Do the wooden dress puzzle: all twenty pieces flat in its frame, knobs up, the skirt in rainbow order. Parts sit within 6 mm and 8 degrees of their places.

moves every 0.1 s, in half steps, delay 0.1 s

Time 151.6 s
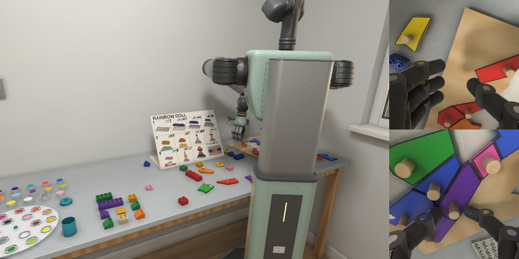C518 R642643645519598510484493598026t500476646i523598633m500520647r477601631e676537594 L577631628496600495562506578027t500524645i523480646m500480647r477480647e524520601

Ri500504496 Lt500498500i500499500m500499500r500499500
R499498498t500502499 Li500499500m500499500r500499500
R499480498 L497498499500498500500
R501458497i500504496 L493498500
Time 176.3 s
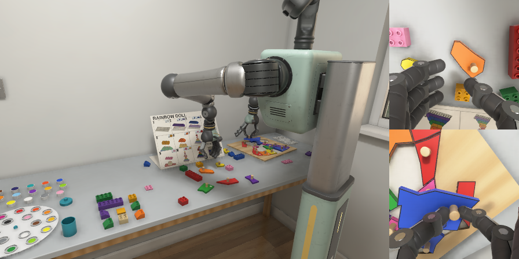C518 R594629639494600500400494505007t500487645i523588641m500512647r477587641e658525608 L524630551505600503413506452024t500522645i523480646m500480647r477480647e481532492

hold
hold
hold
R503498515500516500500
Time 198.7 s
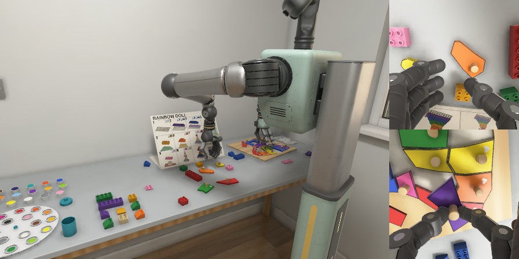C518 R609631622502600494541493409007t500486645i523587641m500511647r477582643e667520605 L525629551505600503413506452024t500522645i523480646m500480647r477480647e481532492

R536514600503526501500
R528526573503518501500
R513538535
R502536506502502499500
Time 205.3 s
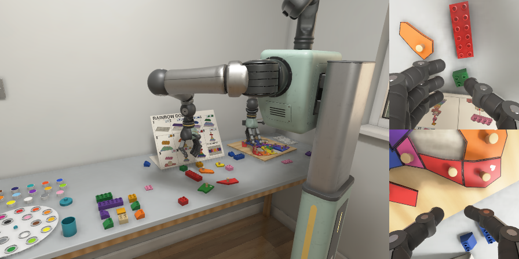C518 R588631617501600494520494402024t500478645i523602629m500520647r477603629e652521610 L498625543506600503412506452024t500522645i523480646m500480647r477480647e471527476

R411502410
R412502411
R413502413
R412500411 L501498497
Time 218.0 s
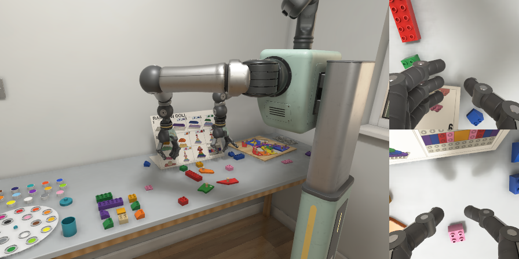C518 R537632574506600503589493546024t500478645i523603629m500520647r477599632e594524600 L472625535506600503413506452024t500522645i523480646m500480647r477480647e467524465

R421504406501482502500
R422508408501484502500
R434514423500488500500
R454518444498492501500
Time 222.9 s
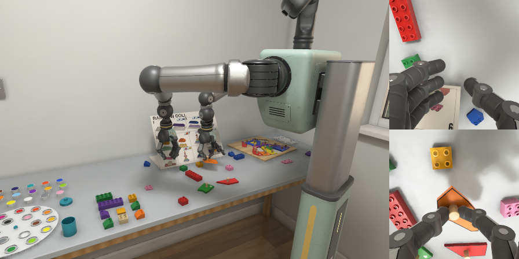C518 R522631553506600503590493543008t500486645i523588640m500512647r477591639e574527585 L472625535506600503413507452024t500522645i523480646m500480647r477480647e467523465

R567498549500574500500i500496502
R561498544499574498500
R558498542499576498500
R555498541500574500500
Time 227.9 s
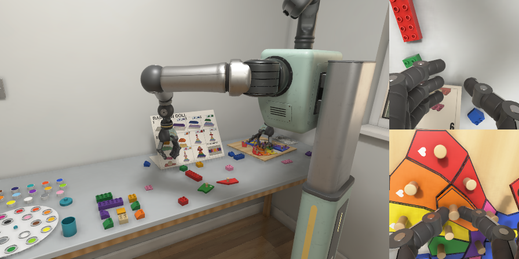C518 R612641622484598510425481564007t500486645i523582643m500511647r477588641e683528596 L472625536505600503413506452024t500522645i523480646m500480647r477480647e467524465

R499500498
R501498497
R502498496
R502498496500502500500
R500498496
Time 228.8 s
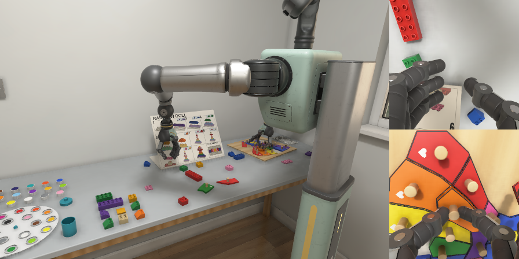C518 R612642622487599509425484565007t500486645i523582643m500511647r477588641e682529597 L472625536506600503413506452024t500522645i523480646m500480647r477480647e467524465

R497500499498500489500
R499500498498500489500
R498502497498500494500
R499502498500500496500
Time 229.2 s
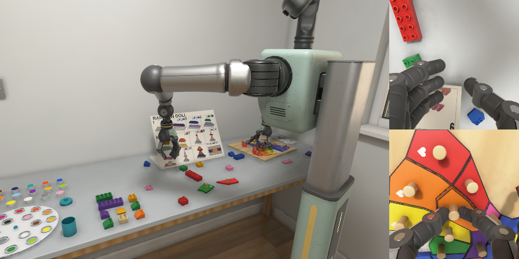C518 R611642622494600507425491565007t500486645i523582643m500511647r477588641e677531600 L472625536506600503413506452024t500522645i523480646m500480647r477480647e467524465

R499504498
R499504498
R502502499
hold
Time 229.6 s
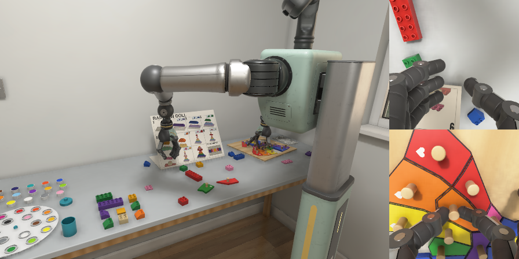C518 R611643622496600507424492565007t500486645i523582643m500511647r477588641e675532600 L472625536506600503413506452024t500522645i523480646m500480647r477480647e467524465

hold
R501498497t500506497m500492497
Rt500505498m500494498
Rt500502499m500498499
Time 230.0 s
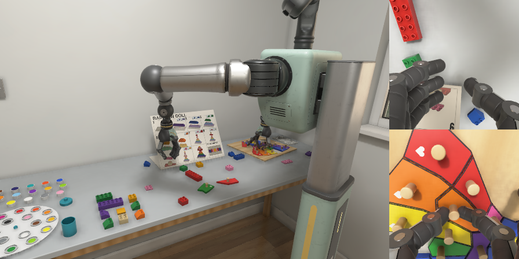C518 R611643622496600507424492565007t500486645i523582643m500511647r477588641e676532600 L472625536506600503413506452024t500522645i523480646m500480647r477480647e467524465

Rt500499500m500500499
Rm500501500
Rt500499500
Rt500498500m500501500
Rt500496500m500503500
Rt500493500i500507496m500506500r500505497
Ri500512493m500506500r500509493
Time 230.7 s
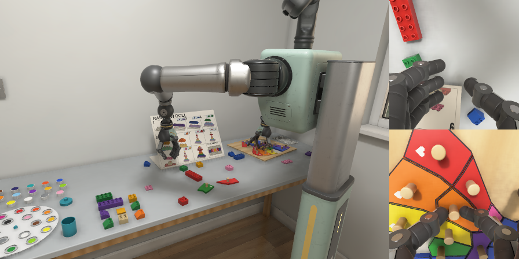C518 R611643622496600507424492565014t500483645i523582643m500515647r477588641e676532600 L472625536506600503413506452024t500522645i523480646m500480647r477480647e467524465

Rt500496500i500516490r500511492
Rt500499500i500513491r500508493
Ri500508493r500508493
R501494497i500504496r500507494
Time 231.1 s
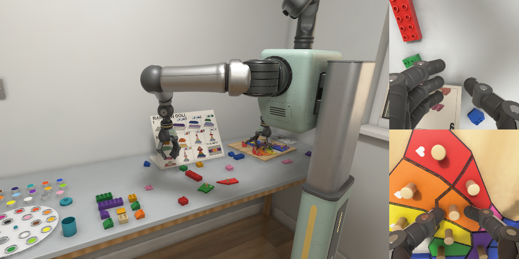C518 R611643622496600507424492565024t500478645i523599632m500520647r477597634e676532600 L472625536506600503413506452024t500522645i523480646m500480647r477480647e467524465

R501478497i500503497r500507494
R501458497r500504496
R496442493500498500500i500504496
R489438483500494500500
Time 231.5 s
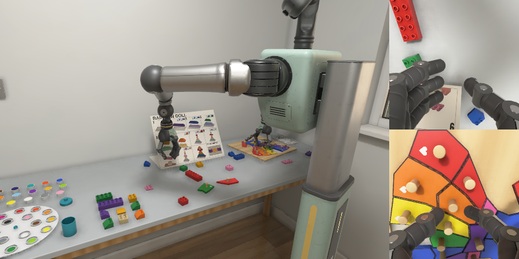C518 R611638622496600507424492565024t500478645i523599632m500520647r477602630e677530600 L472625536506600503413506452024t500522645i523480646m500480647r477480647e467524465

R469456458500480500500i500504496
R447482429499466498500i500504496e462504519
R428496411499452498500
R424498404500442500500
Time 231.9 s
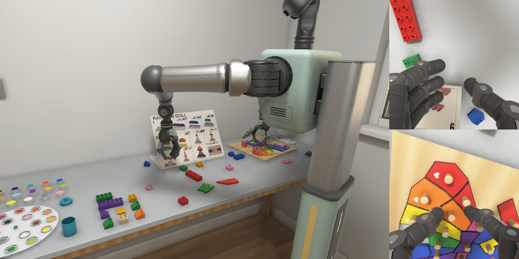C518 R603630612495600506414492550024t500478645i523598633m500520647r477602629e675529601 L472625536505600503413506452024t500522645i523480646m500480647r477480647e467524465

R426500403500436500500i500504496
R427500404500430500500
R429502408498428501500
R432502413497428499500e406520517
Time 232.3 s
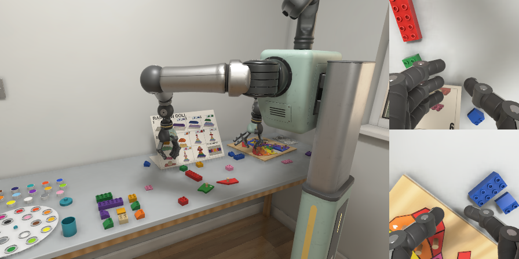C518 R586631591493600503400493502024t500478645i523598633m500520647r477602629e661534606 L472625536506600503413506452024t500522645i523480646m500480647r477480647e467524465

R436500415499428498500i500504496e403514515
R436500420500428500500e394504509
R438500421500428500500e389494505
R439500423500428500500e389496498
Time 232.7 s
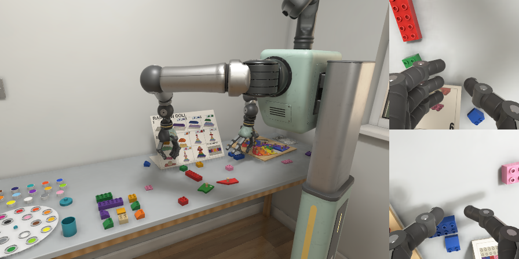C518 R572631573493600498414493450024t500478645i523598633m500520647r477602629e640537609 L472625536506600503413506452024t500522645i523480646m500480647r477480647e467524465

R440500422498430501500i500504496e388490489
R441500424499430498500e383486480
R439500423500428500500e386494471
R439502420500428500500e394502464
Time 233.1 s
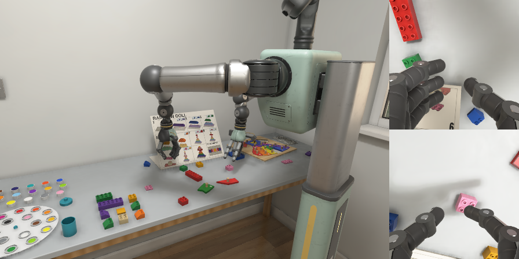C518 R558632556496600495452494413024t500478645i523598634m500520647r477602629e615535607 L472625536506600503413506452024t500522645i523480646m500480647r477480647e467524465

R439502420500428500500i500504496
R436500420500428500500
R433500417500430500500
R432500413500430500500
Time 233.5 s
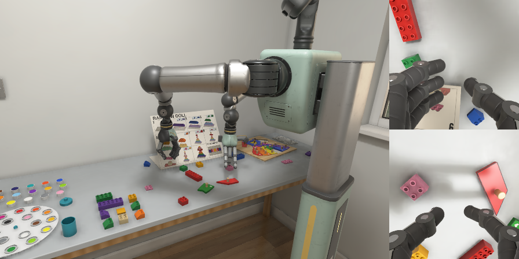C518 R544632539500600494504494400024t500478645i523597634m500520647r477602629e591535597 L472625536506600503413506452024t500522645i523480646m500480647r477480647e467524465

R429500408500430500500i500504497e399492413
R425502405500432500500e405488404
R425506405500440500500e413490394
R431512411500450500500i500504496
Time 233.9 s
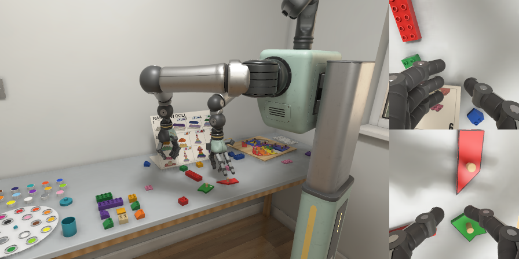C518 R528633519504600495553493415024t500478645i523599632m500520647r477602629e569534578 L472625535506600503413506452024t500522645i523480646m500480647r477480647e467524465

R447516432499462503500
R470520460499476503500i500504497
R488516481499488503500i500503498
R498510494i500503497
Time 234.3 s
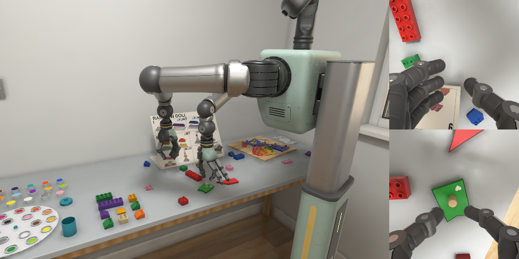C518 R517637506505600496572494431024t500478645i523601631m500520647r477602629e558534560 L472625535506600503413506452024t500522645i523480646m500480647r477480647e467524465

R502504499500500500500
Ri500502498
hold
hold
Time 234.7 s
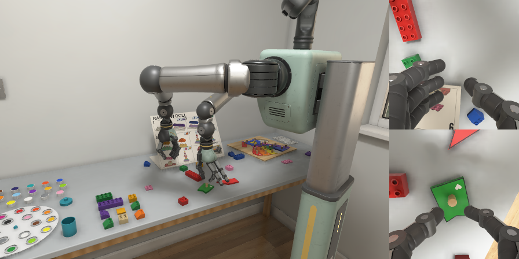C518 R517638505505600496572494431024t500478645i523600631m500520647r477602629e557535558 L472625536506600503413506452024t500522645i523480646m500480647r477480647e467524465

hold
hold
R504500502
R507500503
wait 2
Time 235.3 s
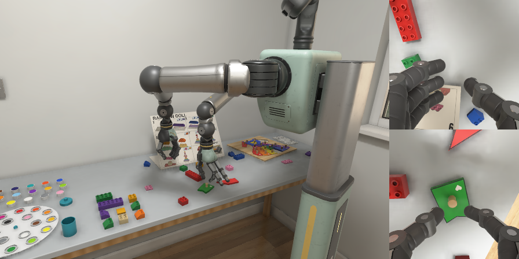C518 R517638506505600496572494431024t500478645i523601631m500520647r477602629e558535559 L472625535506600503413506452024t500522645i523480646m500480647r477480647e467524465

hold
R503502501
R503508501
R502514499
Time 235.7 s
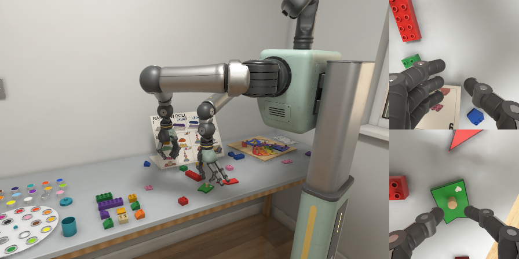C518 R518639506505600496572494431024t500478645i523601631m500520647r477602629e558535559 L472625535506600503413506452024t500522645i523480646m500480647r477480647e467524465

R502518499
R502520499
R503518501
R503514501
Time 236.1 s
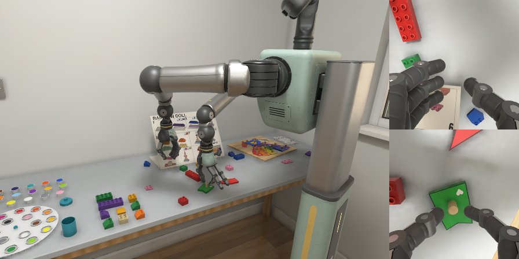C518 R517643506505600496572494431024t500478645i523601631m500520647r477602629e558538558 L472625535506600503413506452024t500522645i523480646m500480647r477480647e467524465

R503510501
R503506501
hold
hold
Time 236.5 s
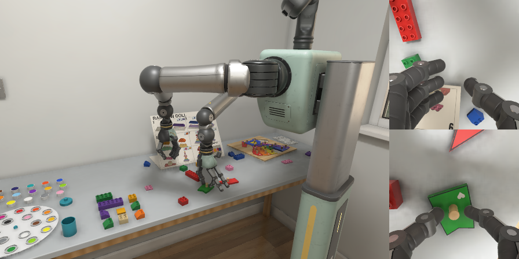C518 R517645506505600496572494431024t500478645i523601631m500520647r477602629e558539557 L472625535506600503413506452024t500522645i523480646m500480647r477480647e467524465

hold
Rt500504500i500502498m500496500
Rt500505500m500494500
Rt500505500
Rt500505500i500502498m500494500
Rt500505500m500494500
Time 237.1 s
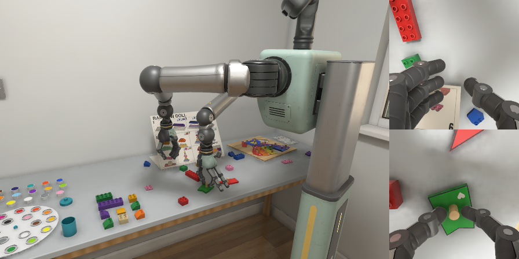C518 R517645506505600496572494431016t500482645i523601631m500515647r477602629e558539557 L472625535506600503413506452024t500522645i523480646m500480647r477480647e467524465

Rt500505500m500494500
Rt500501500m500498499
Rt500504498i500501499m500493497r500498502
Rt500505497i500498502m500491495r500495504
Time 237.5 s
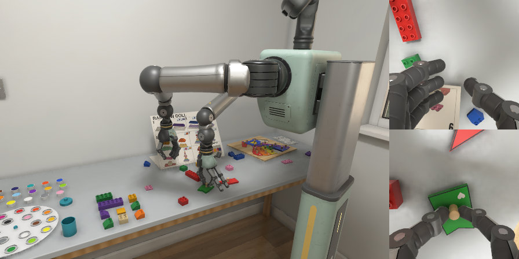C518 R517645506505600496572494431009t500485646i523600631m500512648r477602629e558539557 L472625535506600503413506452024t500522645i523480646m500480647r477480647e467524465

Ri500495504m500491496r500494505
R502486499t500506498i500495504m500491497r500494505
R502466499i500495504r500494505
R506446501i500495503r500493505
